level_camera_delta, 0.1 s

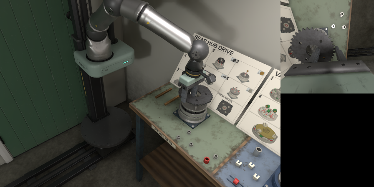R 215 609 690, 0 100 -1, -78 -1 -63, 52. Base. Camera 1559, 1 65 76, 100 -1 0

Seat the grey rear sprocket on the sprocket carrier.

R499497500501500499491
